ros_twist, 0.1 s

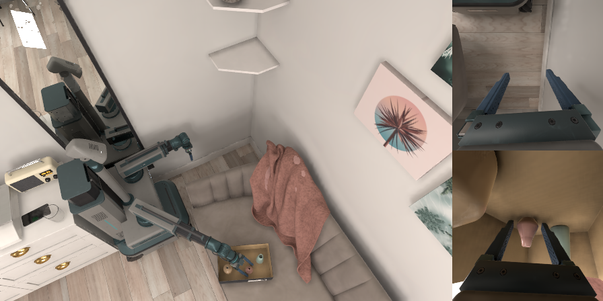R 487 -739 494, 39 -55 -74, 81 58 0, 60. L 473 209 433, 0 0 -100, -9 100 0, 80. Camera 312 -957 2352, 19 48 -86, 90 -44 -4

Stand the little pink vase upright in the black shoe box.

right_twist: {linear: {x: 0.001, y: -0.001, z: 0.065}, angular: {x: 0.03, y: -0.01, z: -0.01}}
right_gripper: {position: 0.060}
left_twist: {linear: {x: 0.003, y: -0.002, z: 0.064}, angular: {x: 0.00, y: 0.00, z: 0.00}}
left_gripper: {position: 0.080}
